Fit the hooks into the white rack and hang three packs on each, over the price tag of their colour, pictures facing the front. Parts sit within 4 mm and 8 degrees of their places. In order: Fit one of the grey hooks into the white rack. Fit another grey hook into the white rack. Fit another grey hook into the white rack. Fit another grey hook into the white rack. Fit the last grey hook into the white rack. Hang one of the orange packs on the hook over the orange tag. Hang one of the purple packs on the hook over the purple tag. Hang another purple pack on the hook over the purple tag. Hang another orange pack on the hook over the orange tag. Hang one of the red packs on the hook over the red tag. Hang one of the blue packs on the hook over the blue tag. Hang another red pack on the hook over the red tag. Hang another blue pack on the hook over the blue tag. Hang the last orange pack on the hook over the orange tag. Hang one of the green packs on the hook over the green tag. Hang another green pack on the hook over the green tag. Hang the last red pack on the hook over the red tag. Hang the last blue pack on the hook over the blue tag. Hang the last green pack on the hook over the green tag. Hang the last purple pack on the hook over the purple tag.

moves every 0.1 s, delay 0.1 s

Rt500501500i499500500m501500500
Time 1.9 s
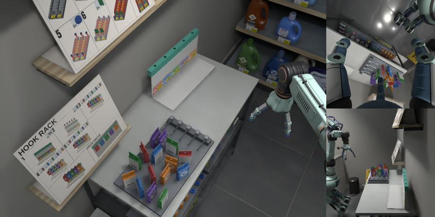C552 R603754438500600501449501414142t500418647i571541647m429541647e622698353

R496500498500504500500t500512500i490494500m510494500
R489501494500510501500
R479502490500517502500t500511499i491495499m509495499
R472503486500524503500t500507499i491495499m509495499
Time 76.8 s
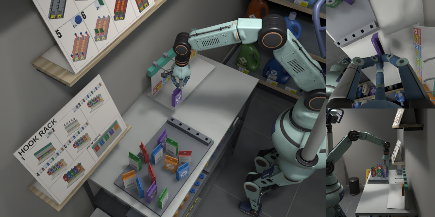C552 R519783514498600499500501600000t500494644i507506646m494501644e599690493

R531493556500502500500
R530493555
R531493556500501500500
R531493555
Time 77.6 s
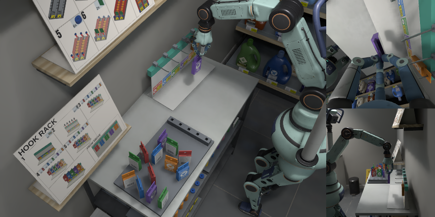C552 R547776562496600499503501600000t500494644i506506646m494501644e613686511

R519498549
R505503537
R493507522
R492506510501501500500
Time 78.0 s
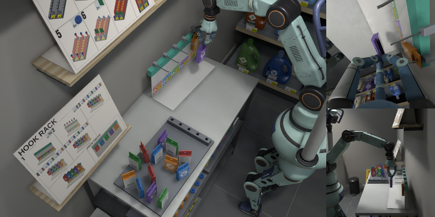C552 R550777579496600498504502600000t500494644i506506646m494501644e612692519

hold
hold
hold
R497503501502497500500
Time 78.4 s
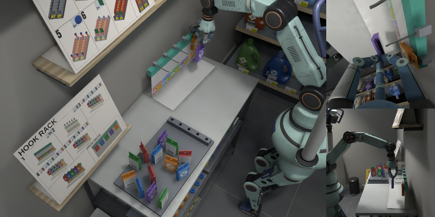C552 R549778579496600499504501600000t500494644i506506646m494501644e611693520

R493507504503495499500
R492506505502496499500
R492504506501498499500
R492502507
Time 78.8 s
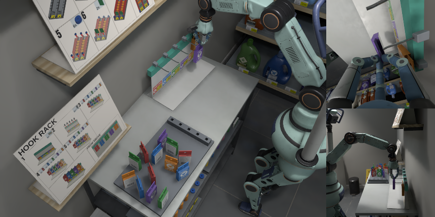C552 R546780581497600502499498600000t500494644i506506646m494501644e609696521

R491502507500499500500
R487501509
R483501512
R480501515
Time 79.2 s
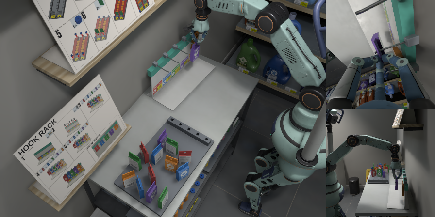C552 R541780586497600502498498600000t500494644i506506646m494501644e604703525

R479501516
R483501515
R489501511
R495500506
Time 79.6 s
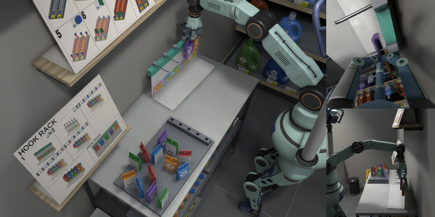C552 R534781592497600502498498600000t500494644i506506646m494501644e599716531

hold
hold
Rt500522485i471481474m528486476
Rt500508495i489493493m511495493
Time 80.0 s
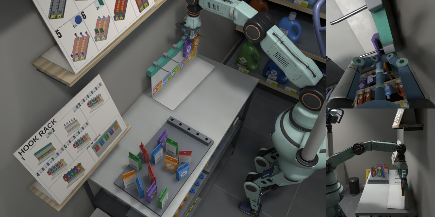C552 R534781592497600502498498600000t500494644i506506646m494501644e598717531

Rt500499500i501500500m499500500
Rt500497500i503501500m497502500
hold
Ri501500499
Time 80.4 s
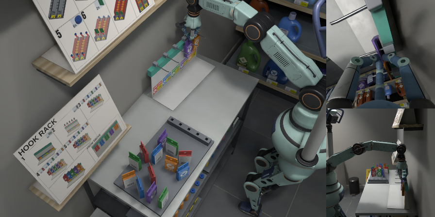C552 R533781592497600502498498600005t500490645i510507647m491502645e598717531

hold
hold
R500498500
R500489500
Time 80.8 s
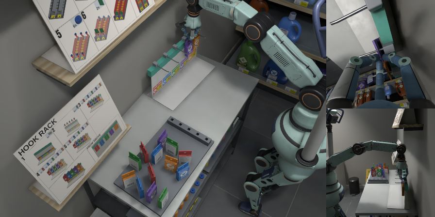C552 R533780592497600502498498600006t500490645i510507646m490503645e598717531

R499479497501500501500t500496500i504502500m497502500
R496477482501497501500t500494501m496504501
R491481465500493500500m495505502
R487490452500489499500t500496502i503500501
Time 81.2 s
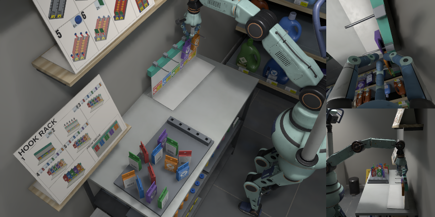C552 R531772585496600503493497600014t500485645i513509646m487506645e599709526

R485498445500488499500
R485501441499488500500
R485503441499487500500t500499500
R485505441499487499500
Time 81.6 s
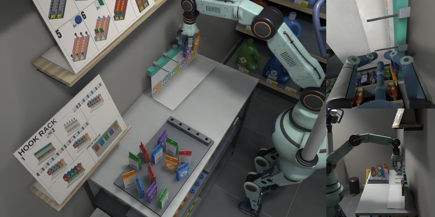C552 R525772560496600502474497597018t500483647i515509647m485508646e600698512

R484507442499488499500
R484508442499487499500
R485509443499487499500
R485510442499488500500
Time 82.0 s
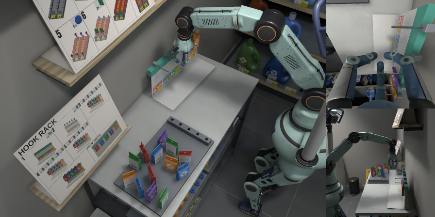C552 R518775535498600501456498590018t500483647i515509647m485508646e598695501

R485511441500488500500
R485511443500488499500
R484512443499487499500
R484513442499487499500
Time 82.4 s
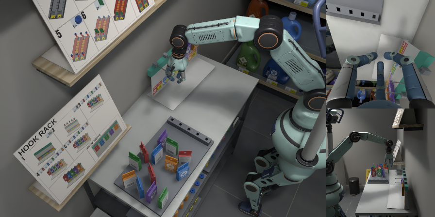C552 R511780509499600500440499580018t500483647i515509647m485508646e593695491

R485512442499487500500
R485512442499487500500
R485512443500488500500
R485512443500488500500
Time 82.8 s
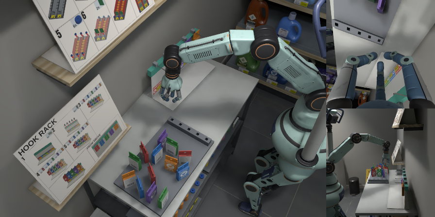C552 R504786484499600500426499567018t500483647i515509647m485508646e588700480

R485513444500488499500
R487518451500489499500
R490522461499491500500
R494523478
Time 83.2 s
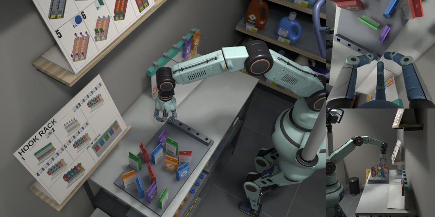C552 R498793463501600500416500554018t500483647i515509647m485508646e581708470

R498522493
R500513500
R500504501
hold
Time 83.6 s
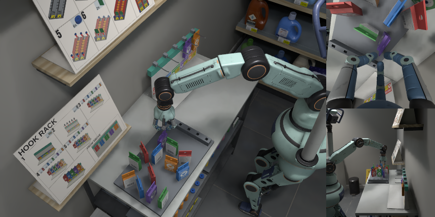C552 R497799461500600500416500554018t500483647i515509647m485508646e580711469

R500500500
R500501500
R499507501
R498514501
R498516501500499500500
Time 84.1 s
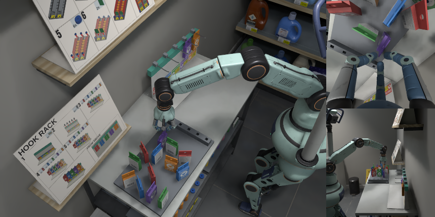C552 R497802461500600500416500554018t500483647i515509647m485508646e579712469

R499514500t500505500i495497500m504498500
R500508500
Rt500505500i495497500m505498500
Rt500505500i494497499m505498500
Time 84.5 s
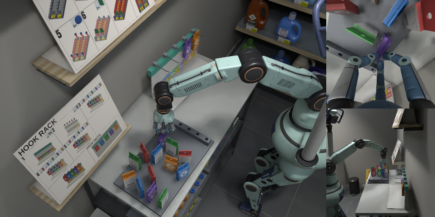C552 R497806461500600500415500553010t500487647i511506647m489506647e578714469

R500500500t500505500i495497499m504498500
Rt500501500i495497500m505497500
Rt500499499i500499499m505497499
Rt500503499i498498499m502498499
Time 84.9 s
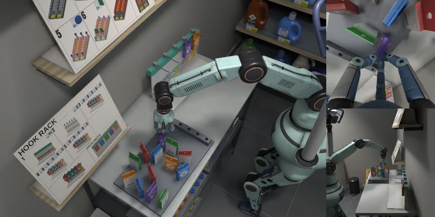C552 R497806461500600500415500553004t500488647i507505648m493505647e578714469

Rt500517492i483490488m515490489
Rt500528483i470482474m528483475
R500498500t500534474i463478460m535478461
R500488500i465478462m535478462
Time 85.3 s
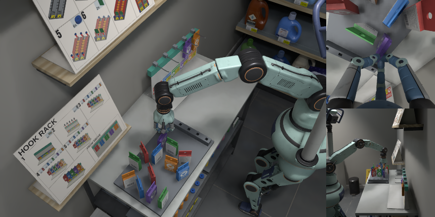C552 R497806461500600500415500553000t500492646i505504646m495504646e578714469

R501475501i465478462
R504461508t500531476
R509456519500501500500
R517467536
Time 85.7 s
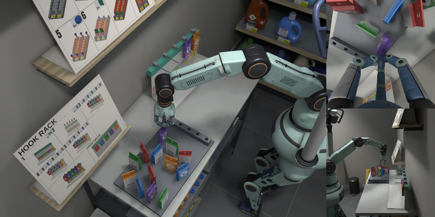C552 R499791465500600500415500553000t500492646i505505645m495505646e583706472

R524483550500502500500
R526491557
R527492558500501499500
R527493557499502499500
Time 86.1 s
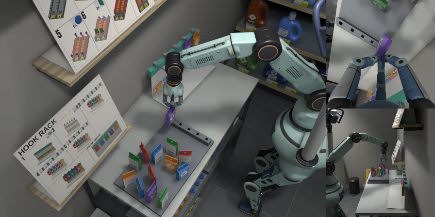C552 R510785488500600499416500555000t500492646i505505645m495505646e592695482

R527493558
R527493558500501500500
R528493558500502500500
R527493557
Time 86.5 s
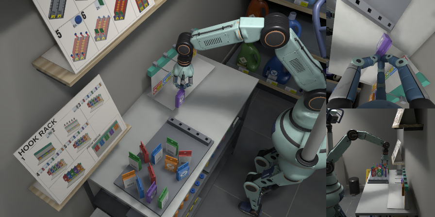C552 R522782513499600498418500557000t500492646i505505645m495505646e601689493

R527493556500502500500
R527493557
R527493558500502499500
R526493557
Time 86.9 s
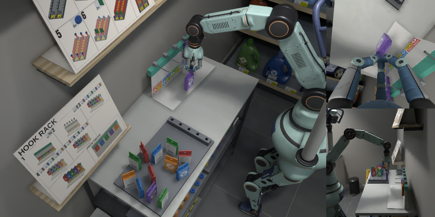C552 R534779538499600497419501559000t500492646i505505645m495505646e607687502

R526493557500501500500
R527493557501502500500
R526494557501502500500
R522496554500501500500
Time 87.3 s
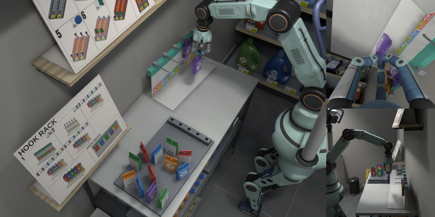C552 R546776563498600497421501561000t500492646i505505645m495505646e611689512

R515499550500501500500
R502503537
R492506522
R492505509
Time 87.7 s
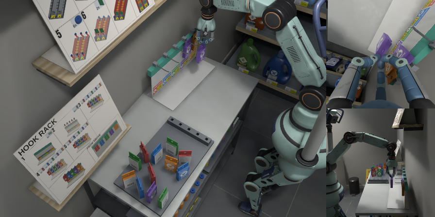C552 R548777580499600496421501562000t500492646i505505645m495505646e609696522

R497502502
hold
hold
R497504502501500500500
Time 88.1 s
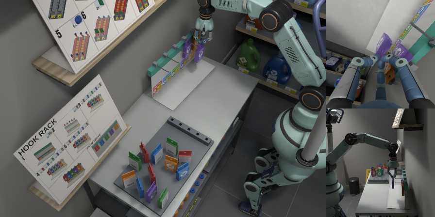C552 R548778580499600497421501562000t500492646i505505645m495505646e609697522

R495508504502500500500
R494506505502500500500
R493502506
R492501507
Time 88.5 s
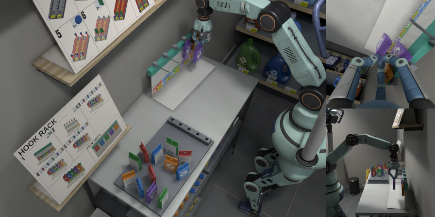C552 R545780582499600499421499562000t500492646i505505645m495505646e607699523

R490502508
R486501510
R484501512
R486502512
